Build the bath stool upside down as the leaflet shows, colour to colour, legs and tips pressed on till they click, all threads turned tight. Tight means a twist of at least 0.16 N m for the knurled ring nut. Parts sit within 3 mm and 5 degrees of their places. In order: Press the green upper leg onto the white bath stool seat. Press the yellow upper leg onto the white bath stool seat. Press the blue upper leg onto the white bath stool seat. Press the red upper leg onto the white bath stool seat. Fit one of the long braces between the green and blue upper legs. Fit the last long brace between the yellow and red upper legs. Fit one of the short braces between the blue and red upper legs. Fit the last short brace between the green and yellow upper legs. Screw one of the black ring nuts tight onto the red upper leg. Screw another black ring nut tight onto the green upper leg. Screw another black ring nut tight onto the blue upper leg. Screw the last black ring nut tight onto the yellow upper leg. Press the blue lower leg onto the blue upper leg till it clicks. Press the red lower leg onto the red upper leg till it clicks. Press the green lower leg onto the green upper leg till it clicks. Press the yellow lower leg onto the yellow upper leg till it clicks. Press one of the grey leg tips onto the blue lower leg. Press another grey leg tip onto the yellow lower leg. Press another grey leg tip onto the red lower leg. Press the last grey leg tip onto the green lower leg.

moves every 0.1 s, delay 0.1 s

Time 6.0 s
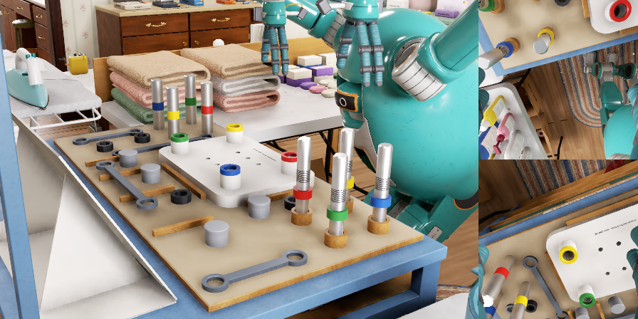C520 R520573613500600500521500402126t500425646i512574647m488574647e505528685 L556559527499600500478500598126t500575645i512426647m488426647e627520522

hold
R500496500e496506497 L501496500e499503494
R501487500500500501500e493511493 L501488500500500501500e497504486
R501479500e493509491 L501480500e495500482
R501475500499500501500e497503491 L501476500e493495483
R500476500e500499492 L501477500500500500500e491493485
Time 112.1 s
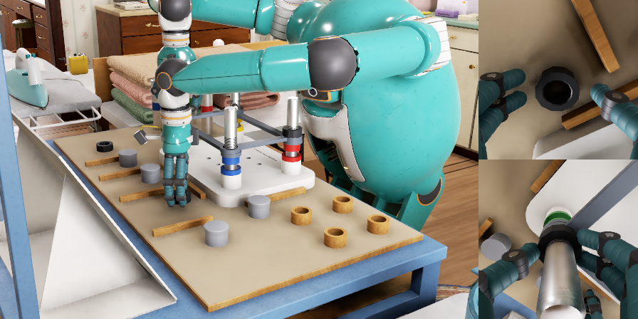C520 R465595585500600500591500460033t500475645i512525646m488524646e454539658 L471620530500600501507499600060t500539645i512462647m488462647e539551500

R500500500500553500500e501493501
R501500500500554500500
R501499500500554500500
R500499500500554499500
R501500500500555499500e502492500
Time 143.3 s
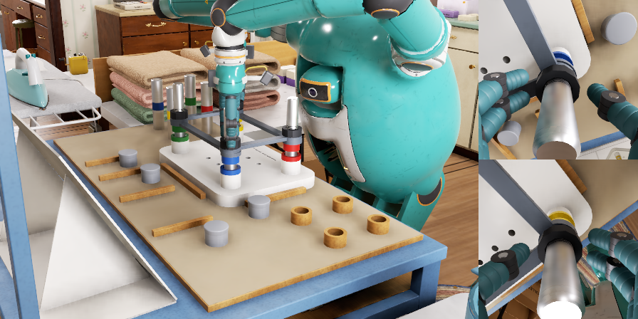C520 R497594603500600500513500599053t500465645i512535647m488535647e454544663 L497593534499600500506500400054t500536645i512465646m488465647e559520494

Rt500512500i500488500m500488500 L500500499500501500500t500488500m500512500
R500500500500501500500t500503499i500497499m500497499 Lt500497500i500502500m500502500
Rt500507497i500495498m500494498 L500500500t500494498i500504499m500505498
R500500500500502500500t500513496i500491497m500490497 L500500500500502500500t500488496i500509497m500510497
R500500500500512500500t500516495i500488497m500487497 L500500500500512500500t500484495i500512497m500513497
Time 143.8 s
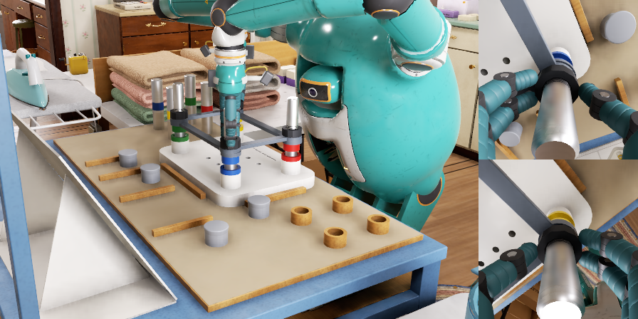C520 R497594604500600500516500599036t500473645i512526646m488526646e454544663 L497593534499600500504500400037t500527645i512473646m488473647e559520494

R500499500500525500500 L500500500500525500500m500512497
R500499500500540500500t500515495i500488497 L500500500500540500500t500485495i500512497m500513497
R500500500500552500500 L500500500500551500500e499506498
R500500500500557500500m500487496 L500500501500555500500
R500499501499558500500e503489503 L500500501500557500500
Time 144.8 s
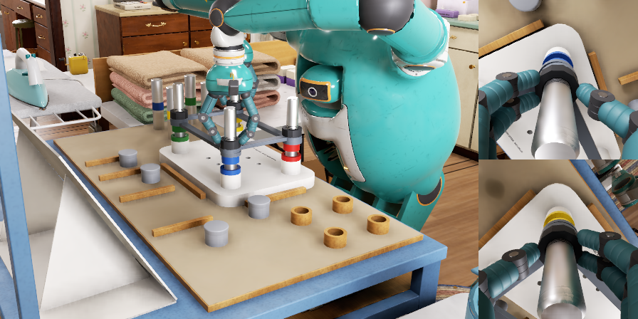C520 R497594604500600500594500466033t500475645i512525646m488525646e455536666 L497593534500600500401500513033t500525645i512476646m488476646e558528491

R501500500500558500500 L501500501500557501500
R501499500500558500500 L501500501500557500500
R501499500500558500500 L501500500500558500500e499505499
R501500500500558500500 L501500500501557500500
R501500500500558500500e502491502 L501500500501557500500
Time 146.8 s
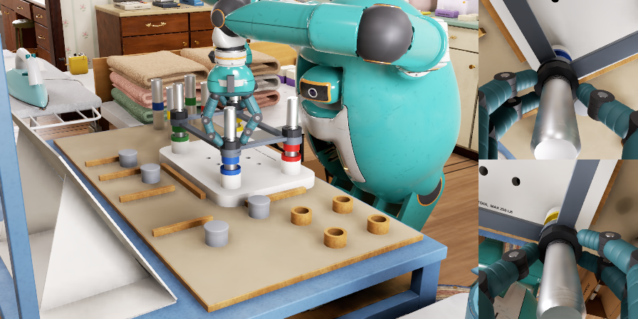C520 R497594603500600500422500563033t500475645i512525646m488525646e459523666 L497593534499600500600501502033t500525645i512474646m488477646e557537489

Rt500499500i500501500m500501500 Lt500501500i500499500m500499500
Rt500498500i500502500m500502500 Lt500502500i500498500m500498500
R500500501t500497500i500503500m500503500 L500499503t500503500i500497500m500497500
R500500501500498500500t500496500i500504500m500504500 L500497502t500504500i500496500m500497500
R500500501500487500500t500492500i500507500m500507500 L500485501t500512500i500490500m500487500
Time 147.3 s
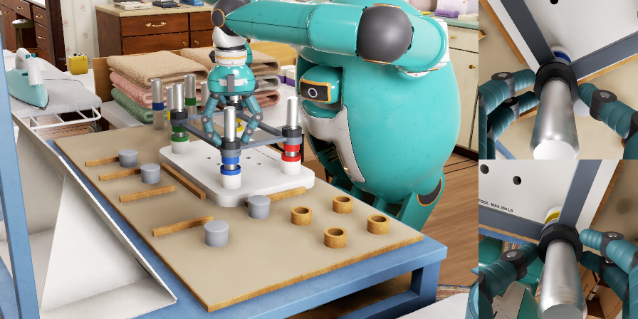C520 R498594604500600500421500562039t500472645i512528646m488528646e459523666 L498593534499600500600501501039t500528645i512471647m488473647e557537489

R500500500500475500500 L500470500i500492500m500487500
R500500500500460500500e499503502 L499455500m500491500e502477506
R500500501500448500500 L501447498500499500500m500498500
R500500501500444500500 L507452491500497500500
R500501501500443500500t500499500m500501500 L514464482500494499500
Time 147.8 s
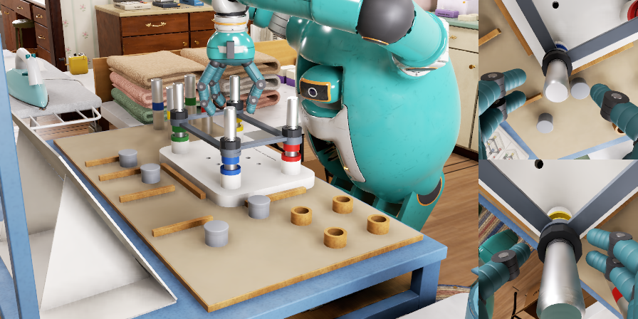C520 R497594604500600500400500509052t500465645i512534646m488534646e459524666 L498574534499600500600501501060t500539645i512463647m488461647e558528491

R500500500500442500500e498506500 L524478468500489499500
R500500500500442500500 L534490456500484500500
R500500500500442500500 L540496450500482500500
R500500500500442500500 L541497448500482499500e556501487
R499500500500442500500 L540498448500482499500
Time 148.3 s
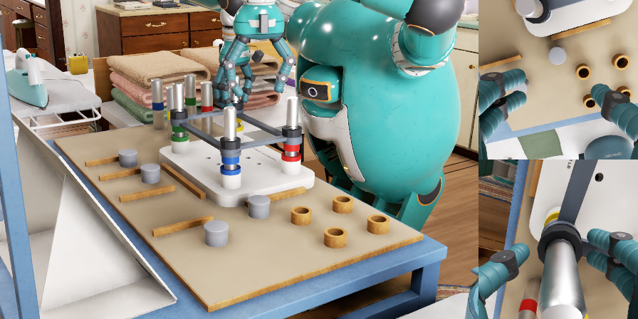C520 R498594604500600500455500411053t500464645i512534646m488535646e457530666 L515563513499600500596501527060t500539645i512462647m488462647e584525483

R499500500500443500500e498506500 L539497450500482500500
R499500500500442500500 L538497452499483500500
R500499500500442500500 L535498456499485499500
R500500500500441500500 L525505469500489499500
R499500499500442500500e498506499 L513509483500494500500
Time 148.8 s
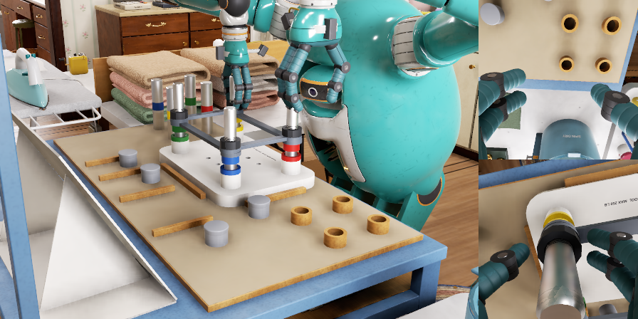C520 R497594604500600500548500412053t500464645i512534646m488535646e456534666 L534562490499600501584500553060t500539645i512462647m488462647e605527483

R499500499500443500500 L505507493499497499500
R499500500500442500500 L502502498499499499500
R500500500500441501500
R500500499500442501500e498507497 L499500500
R500500499500443500500
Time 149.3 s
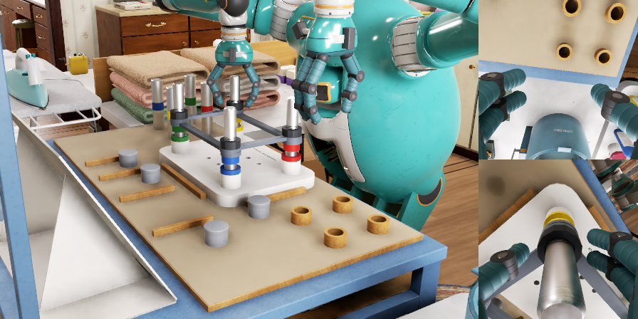C520 R497594604500600500600500503053t500464645i512534646m488535646e455539665 L537565485500600500581500559060t500539645i512462647m488462647e609528483

R500500499500442500500
R500500500500442500500e499508497
R500500500500444500500
R501500500500453500500
R501500499500465500500
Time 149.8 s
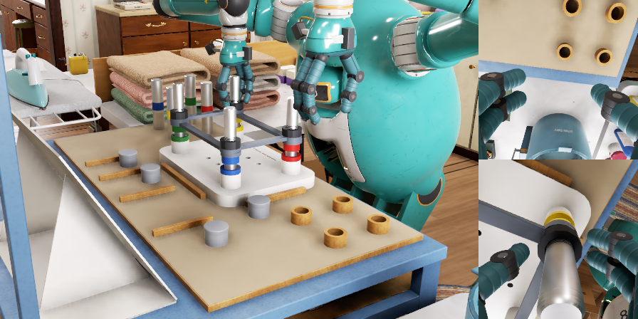C520 R497594604500600500538500593053t500464645i512534646m488535646e454544664 L537565485500600500581500558060t500539645i512462647m488462647e609528483

R500500500500480500500
hold
hold
hold
hold
hold
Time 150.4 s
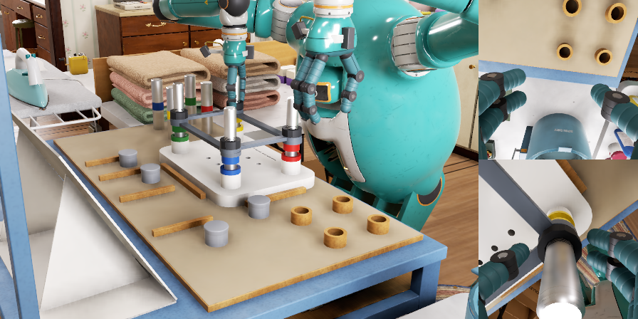C520 R497594604500600500514500599053t500464645i512534646m488535646e454545663 L537565485500600500581500558060t500539645i512462647m488462647e609528483

L500501500
hold
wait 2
R500500500500501500500t500508500i500492500m500492500
R500500500500502500500t500511500i500488500m500488500
Rt500511500m500488500
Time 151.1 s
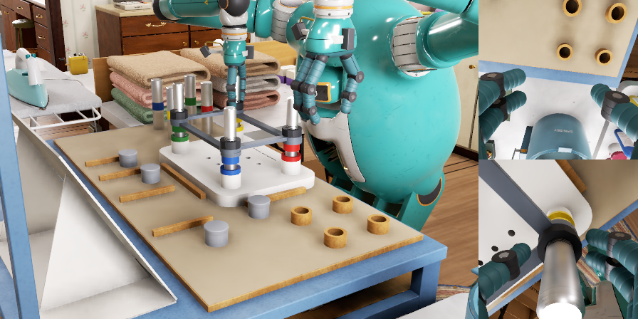C520 R497594604500600500515500599046t500468645i512531646m488531646e454545663 L537565485500600500581500558060t500539645i512462647m488462647e609528483

Rt500504500i500497500m500497500
Rt500508498i500494498m500495498
R500500500500502500500t500514496i500490497m500490497
R500501500500512500500t500514495i500489497m500489497e501495501
R500500500500525500500t500516495i500487497m500487497
R500500500500541500500
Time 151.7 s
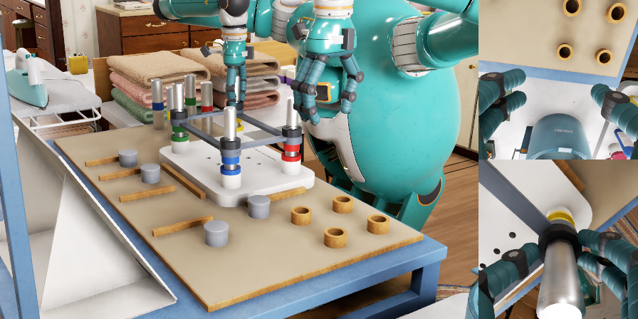C520 R497594603500600500523500597033t500475645i512525646m488525646e454544664 L537565485500600500581500558060t500539645i512462647m488462647e609528483

R500500500500552500500
R500500500500557500500
R500500500500559500500e502489503
R500500500500559500500
R500500500500558500500
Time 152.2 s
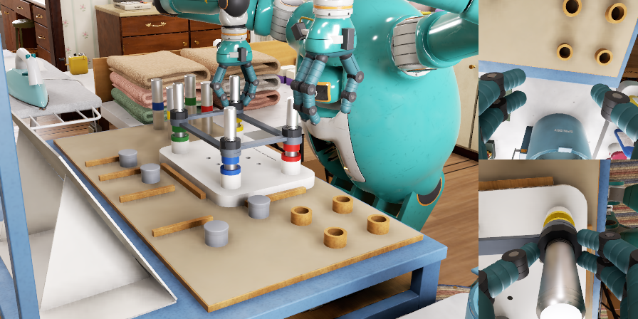C520 R497594604500600500592500539033t500475645i512525646m488524646e455540665 L537565485500600500581500558060t500539645i512462647m488462647e609528483

R500500500500558500500
R500500500500558500500e502490502
R501500500500559500500
R501500500500559500500
R501500500500559500500
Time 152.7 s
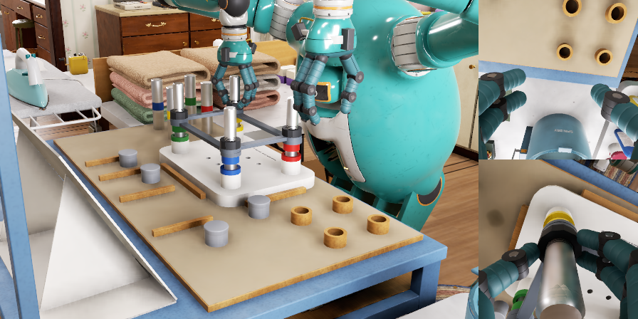C520 R497594604500600500577500436033t500474645i512524646m488524646e456535666 L537565485500600500581500558060t500539645i512462647m488462647e609528483

R501500500500559500500e502490502
R501500500500559500500
R501500500500558500500
R501500500500558499500
R501500500500559500500e502490502
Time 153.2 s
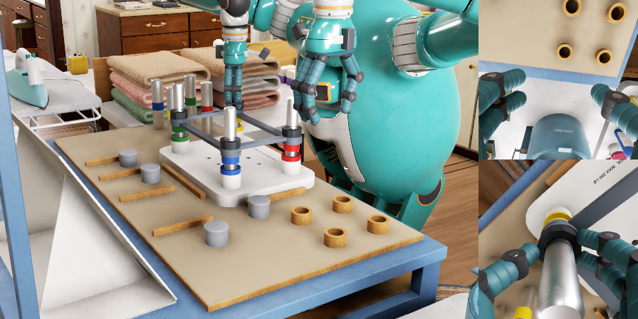C520 R497594604499600500479500402032t500474645i512524646m488524646e457531666 L537565485500600500581500558060t500539645i512462647m488462647e609528483

R501500500500559500500 L500500500
R501500500500559500500
R501500500500558500500
R501501499500557500500e503490499
R501500499500547500500
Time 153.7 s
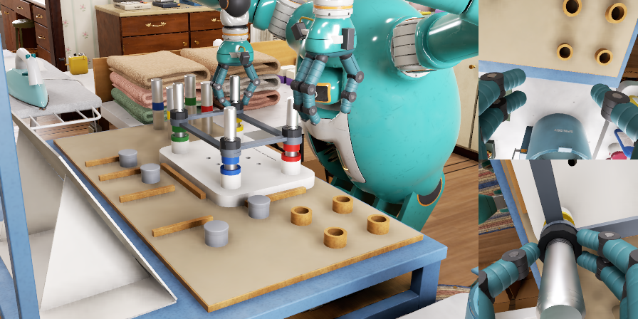C520 R498594604500600500403500475033t500475645i512524646m488524646e458527666 L537565485500600500581500558060t500539645i512462647m488462647e609528483

R500500500500536500500
R500501501500520499500
hold
R501500503501502500500
hold
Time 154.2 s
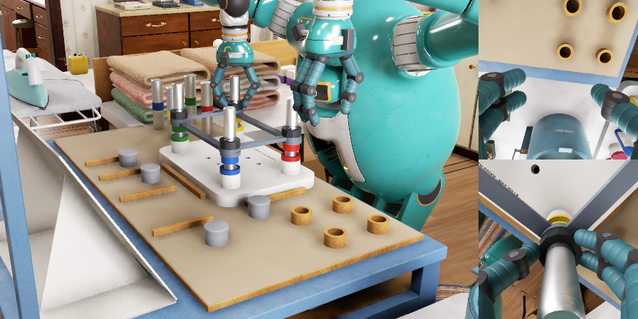C520 R497594603500600499404500527032t500475645i512522646m488526647e459524666 L537565485500600500581500558060t500539645i512462647m488462647e609528483

hold
Rt500511497i500493498m500489497
Rt500504499i500498499m500496499
R502499504t500499500i500501500m500501500
Rt500498500i500502500m500502500
R501500503t500497500i500502500m500503500
R500497502t500496500i500503500m500504500
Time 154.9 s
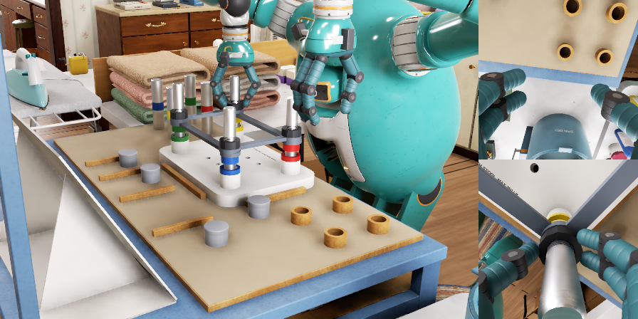C520 R498594603500600500404500529037t500473645i512526647m488528647e459524666 L537565485500600500581500558060t500539645i512462647m488462647e609528483

R500485501t500488500i500513500m500510500
R500469500i500514499
R500455499i500509500m500506500
R498448500500499500500t500497500i500503500
R492454506500495500500
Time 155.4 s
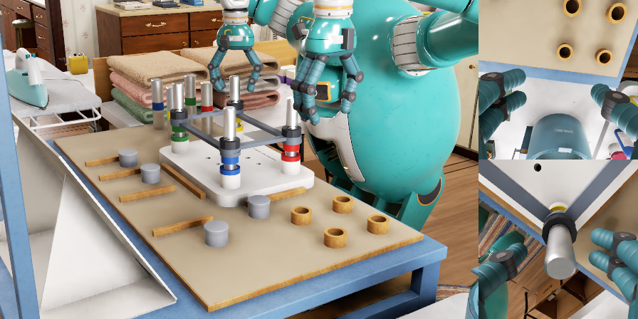C520 R498579604500600500404500528060t500461645i512539646m488538647e463516670 L537565485500600500581500558060t500539645i512462647m488462647e609528483

R484468514500489500500i500499500
R471486525500479501500
R460502535499470501500e509517550
R453509541499465501500
R451509542500464502500
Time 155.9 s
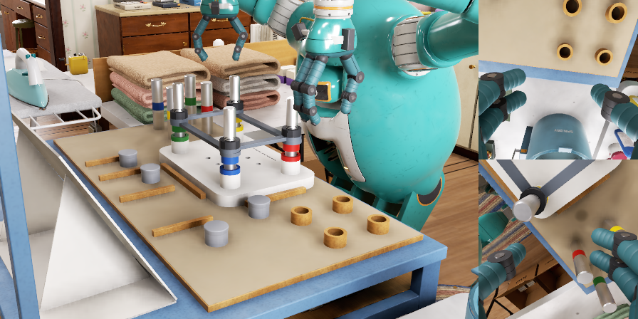C520 R486568614500600498400500499060t500461645i512538647m488538647e465519686 L537565485500600500581500558060t500539645i512462647m488462647e609528483

R451509542500464502500
R451509542500463502500
R451509542500462503500
R452510541500463503500
R459511535500469502500
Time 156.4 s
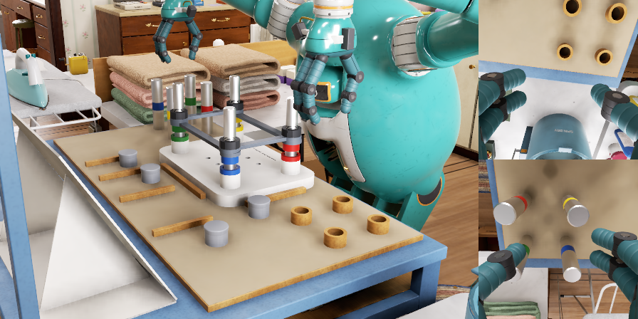C520 R455574639498600496428496431060t500461645i512538647m488538647e479529713 L537565485500600500581500558060t500539645i512462647m488462647e609528483

R469512526500476502500
R482519514500485502500
R494524505
R499517501
hold
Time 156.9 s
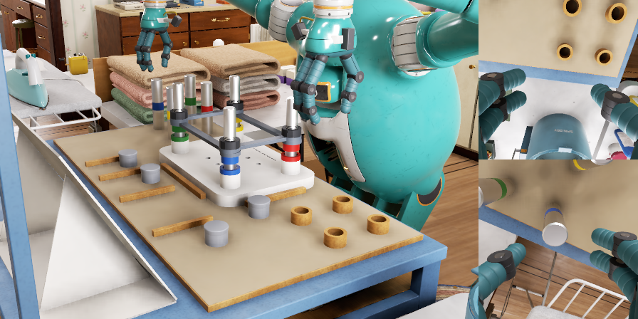C520 R444583649497600495452495413060t500461645i512538647m488538647e482530717 L537565485500600500581500558060t500539645i512462647m488462647e609528483

hold
hold
hold
R500512500m500499500
R500525500t500505500i500496500m500496500
R501533501t500502500i500498500m500498500
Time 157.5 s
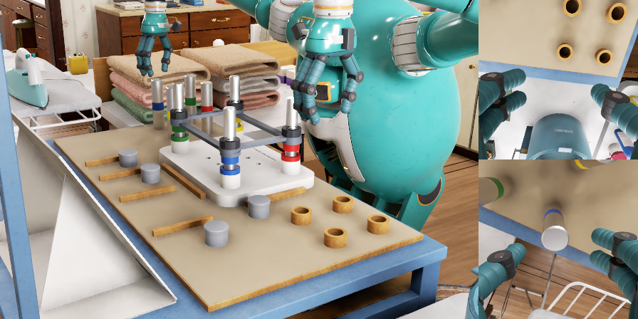C520 R444586649497600495452494413060t500461645i512538647m488538647e482530717 L537565485500600500581500558060t500539645i512462647m488462647e609528483

R501536501t500507499i500495499m500495499
R501534500t500499500i500499500m500500499
R501528500i500501500m500501500
R500515500
Rt500499500i500501500
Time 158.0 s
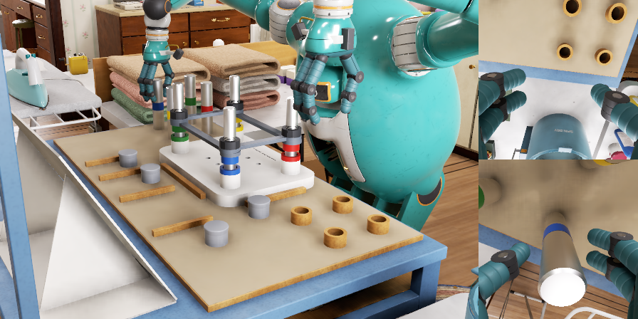C520 R444603650497600496452495413054t500464645i512535646m488535646e481533717 L537565485500600500581500558060t500539645i512462647m488462647e609528483

R500500500
hold
Rt500504500i500496500m500496500
R500501501t500512500i500488500m500488500
R499502501m500488500
Rt500512500i500488500m500487500
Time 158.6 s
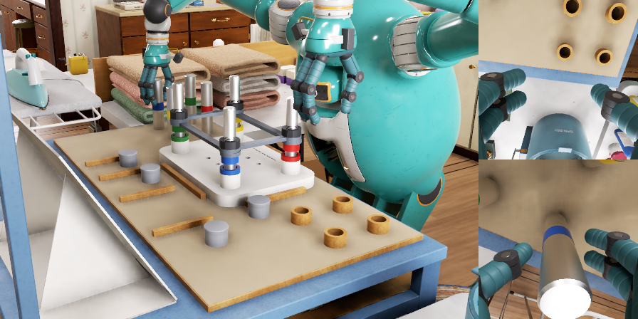C520 R444605650497600495451494413038t500472645i512527647m488527647e481533717 L537565485500600500581500558060t500539645i512462647m488462647e609528483

Rt500511500i500489500m500489500
Rt500510497i500493498m500492498
R500497501t500523490i500482494m500482493
R500485501t500535480i500473488m500472487
R500469500t500536478i500470486m500470485
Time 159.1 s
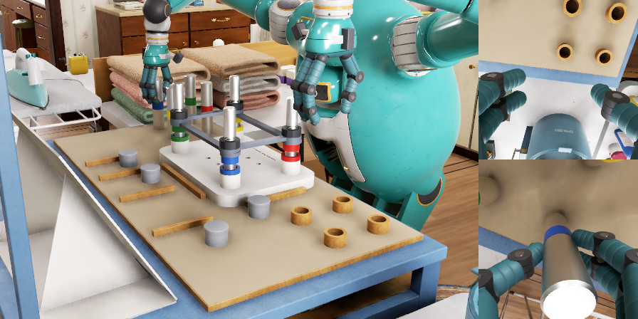C520 R444604650497600496451495413021t500481644i512520646m488519646e481533717 L537565485500600500581500558060t500539645i512462647m488462647e609528483

R501453498t500536478i500470486m500469485
R502445495
R505442488i500469485
R508444481e487492484
R512447472e481489476
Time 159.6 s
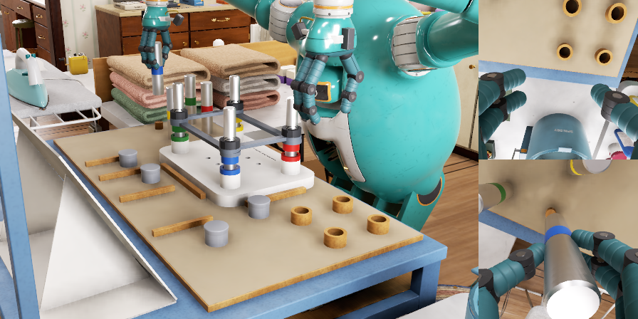C520 R446577646497600495451494413020t500482644i512519646m488519646e481530716 L537565485500600500581500558060t500539645i512462647m488462647e609528483

R516453463e477488469
R520464455e474489462
R522473448e474487454
R524481443e477485450
R526488441
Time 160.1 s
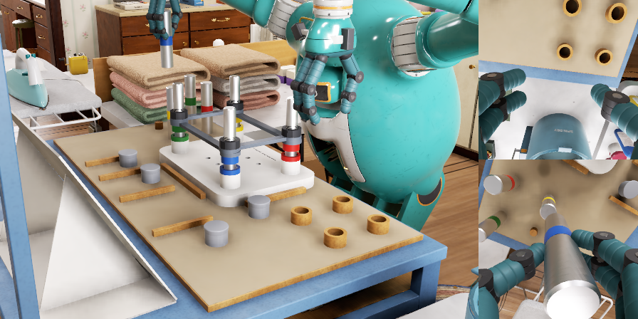C520 R457555620497600496451495413020t500482644i512519646m488519646e467522692 L537565485500600500581500558060t500539645i512462647m488462647e609528483

R527492440
R526495439
R525495440
R527495439e500488439
R527495439e506487441
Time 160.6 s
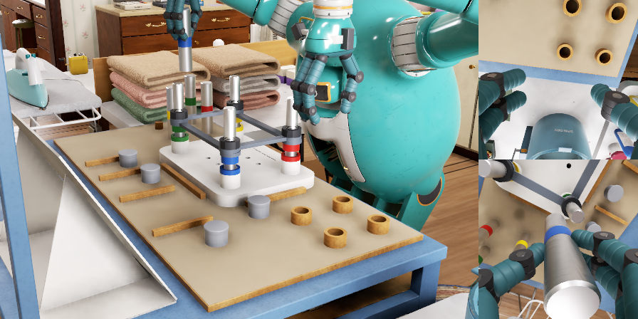C520 R471552590497600496451495413020t500482644i512519646m488519646e462517666 L537565485500600500581500558060t500539645i512462647m488462647e609528483

R527495440e511489441
R526494440e516491442
R526496440e521494440
R527494439e527496440
R527495440499500499500e533496443
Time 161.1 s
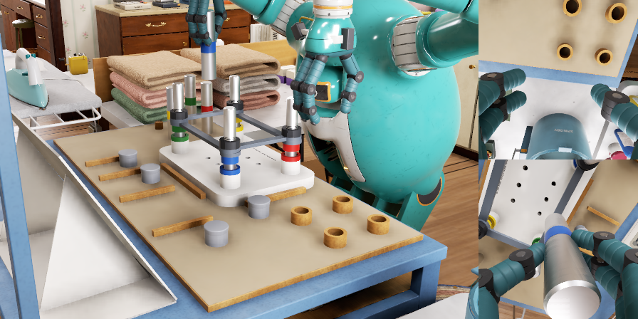C520 R486549557497600496451495413020t500482644i512519646m488519646e470512632 L537565485500600500581500558060t500539645i512462647m488462647e609528483

R524498446
R519502456
R511513473
R504521489
R500515498
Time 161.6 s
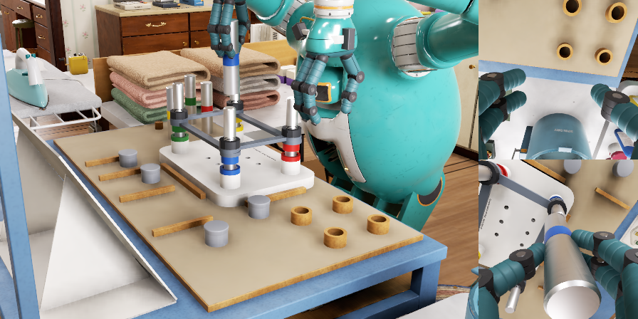C520 R496552534497600496451495413020t500482644i512519646m488519646e486513608 L537565485500600500581500558060t500539645i512462647m488462647e609528483

R500505500
hold
hold
R498506501498500501500
R497512502497500502500
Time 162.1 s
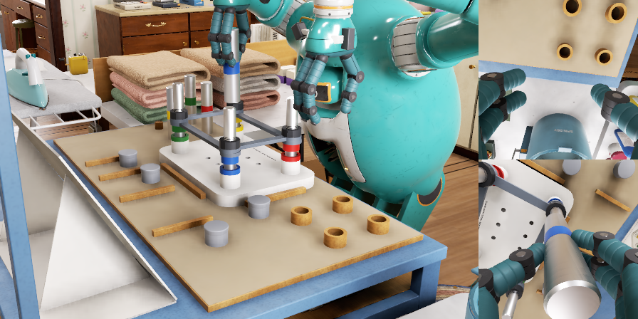C520 R496555534497600495451494413020t500482644i512519646m488519646e484515608 L537565485500600500581500558060t500539645i512462647m488462647e609528483

R497515502
R499517500499500500500t500535480
R500523500e493507503
R501527500
R500524500
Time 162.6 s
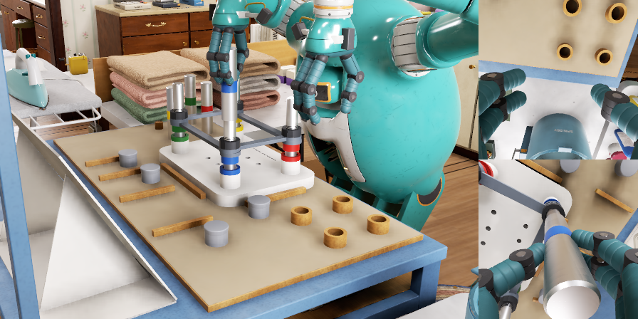C520 R495566534496600492451491413020t500482644i512519646m488519646e479519610 L537565485500600500581500558060t500539645i512462647m488462647e609528483

R500519500
R500515500
R500516500
R500517500t500535478i500470486
R499515500
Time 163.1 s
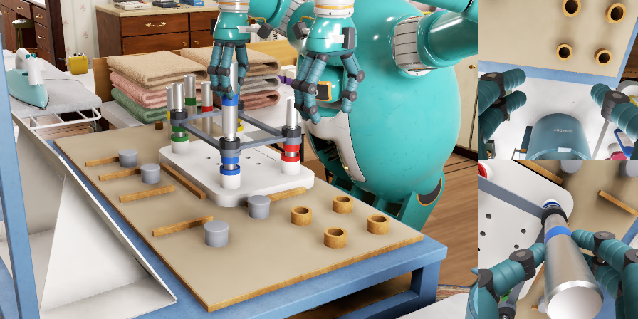C520 R496571534495599490451489413020t500483643i512520646m488519646e478521611 L537565486500600500581500558060t500539645i512462647m488462647e609528483

R499505500
R500497500
R500496500
R500496500
hold
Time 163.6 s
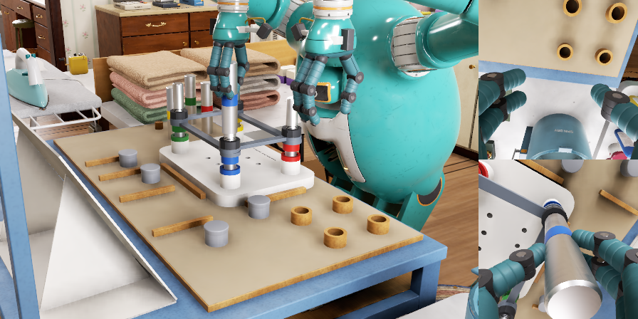C520 R496570534496600492451491413020t500482643i512520646m488519646e478521610 L537565485500600500581500558060t500539645i512462647m488462647e609528483

hold
R500498500t500528485i500476490m500476490
R500499500t500510497i500492498m500492498
Rt500499500i500501500m500501500
Rt500498500i500502500m500502500
Rt500498499i500503499m500503499
R500498500t500497500i500504500m500504500
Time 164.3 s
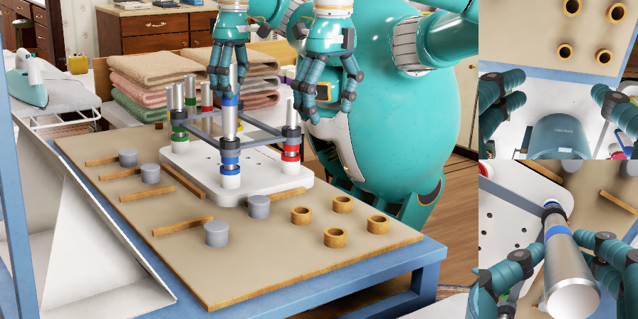C520 R495570534496600492451491413025t500479644i512522646m488521647e478521610 L537565485500600500581500558060t500539645i512462647m488462647e609528483

R500486500t500486501i500513500m500514500
R500470500t500485501
R500456500t500488501e514479498
R499450502500499501500e517475499
R498457511501494501500e509480506
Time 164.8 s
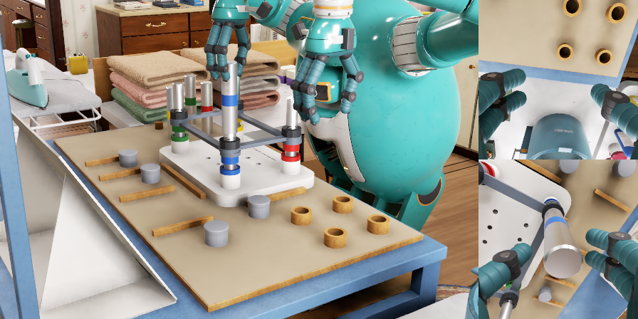C520 R495558534496600492451491413052t500465645i512534646m488534646e481516610 L537565485500600500581500558060t500539645i512462647m488462647e609528483

R496472522501487500500e495487516
R493492537501479501500
R491509551502472501500
R489516559503467500500
R489517561503466500500e468515551
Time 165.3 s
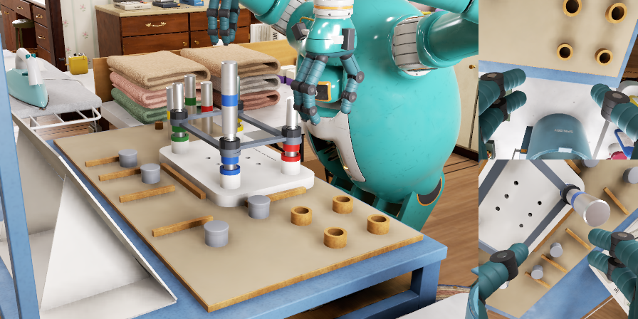C520 R493547550496600493480492402055t500463645i512535646m488536646e475511622 L537565485500600500581500558060t500539645i512462647m488462647e609528483

R490518562502465501500e473515555
R490518562502465500500
R490517562503465500500
R489518561503465500500
R490518561502465499500
